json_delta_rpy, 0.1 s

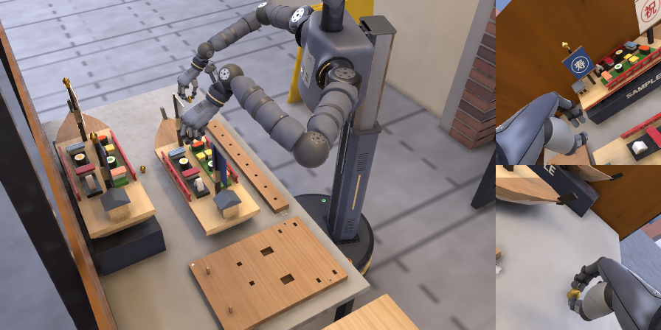R 541 -385 37, 0 0 -100, 94 35 0, 15, tips 16 32 124, 24 61 125, 6 62 126, -10 40 62, -21 40 55. L 535 290 336, 8 1 -100, -93 -35 -8, 13, tips 15 -33 124, 24 -61 125, 6 -61 125, -10 -40 66, -21 -39 59. Base. Camera 528 1386 1205, -10 -73 -67, -99 15 -1

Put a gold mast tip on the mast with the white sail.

{"right": {"position": {"x": 1.6, "y": 12.1, "z": 19.6}, "grip": 0.00, "middle": {"middle_x": -0.8, "middle_y": -1.7, "middle_z": -0.8}, "ring": {"ring_x": 0.0, "ring_y": 0.0, "ring_z": -1.7}, "little": {"little_x": -0.4, "little_y": -0.2, "little_z": -1.5}}}
